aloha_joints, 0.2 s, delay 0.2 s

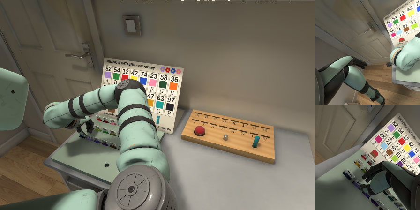R joints 109 29 -95 86 98 -104 152, 584 -23 65, 0 0 -100, 82 -57 0, 14, tips 12 26 105, 20 53 105, 5 53 106. L joints 149 70 -95 121 -114 103 -123, 447 125 344, 0 0 -100, -98 -19 0, 81, tips 13 10 103, 18 -89 104, 3 -90 105. Torso joints 162. Base. Camera -72 -242 639, 80 -12 -59, -18 -98 -5
[2.601, 1.224, -1.650, 2.115, -1.997, 1.799, -2.140, 1.00, 0.013, 0.010, 0.103, 0.018, -0.089, 0.104, 0.003, -0.090, 0.105, 1.894, 0.504, -1.659, 1.502, 1.710, -1.823, 2.651, 0.18, 0.012, 0.026, 0.105, 0.020, 0.053, 0.105, 0.005, 0.053, 0.106, 0.162, 0.000, 0.000, 0.000]

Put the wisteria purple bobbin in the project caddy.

[2.602, 1.224, -1.650, 2.115, -1.997, 1.799, -2.140, 1.00, 0.013, 0.010, 0.103, 0.018, -0.089, 0.104, 0.003, -0.090, 0.105, 1.863, 0.498, -1.667, 1.498, 1.667, -1.799, 2.643, 0.03, 0.012, 0.032, 0.105, 0.020, 0.047, 0.106, 0.005, 0.047, 0.106, 0.162, 0.000, 0.000, 0.000]
